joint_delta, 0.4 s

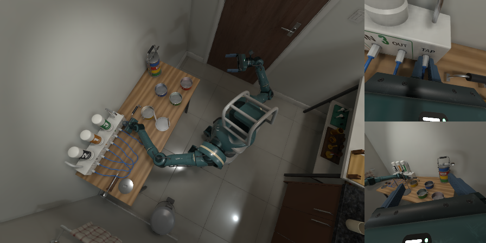R joints -28 54 71 127 -54 60 -29, 339 -365 385, 76 65 -7, 65 -76 -1, 110. L joints 70 44 -86 62 -142 36 58, 709 397 49, 76 18 -62, 22 -97 -1, 14. Torso joints 420. Base. Camera 153 438 1375, 15 -25 -95, -77 -64 5

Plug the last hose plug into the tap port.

R500499501500501501500500 L485521514542449506544486 B501500499
